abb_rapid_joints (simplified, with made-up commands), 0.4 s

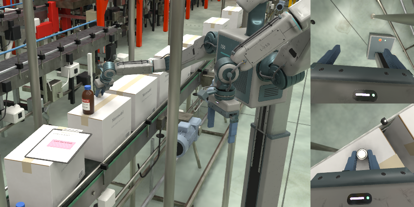R joints 7 60 71 32 -71 64, 485 -814 281, 14 -49 -86, -96 -27 0, 26. L joints -16 145 122 133 -50 23, 450 377 582, 0 0 -100, 0 -100 0, 110. Torso joints 796. Camera 1172 1369 1178, -40 -83 -39, -90 42 3
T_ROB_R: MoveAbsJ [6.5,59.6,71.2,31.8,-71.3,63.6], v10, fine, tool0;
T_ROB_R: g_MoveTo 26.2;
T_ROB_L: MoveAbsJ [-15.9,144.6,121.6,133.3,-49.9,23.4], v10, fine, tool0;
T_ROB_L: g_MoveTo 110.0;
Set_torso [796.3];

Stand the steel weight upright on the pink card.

T_ROB_R: MoveAbsJ [-2.6,66.2,85.1,38.3,-71.3,66.7], v150, fine, tool0;
T_ROB_R: g_MoveTo 0.0;
T_ROB_L: MoveAbsJ [-15.8,144.3,121.6,133.0,-50.0,23.5], v10, fine, tool0;
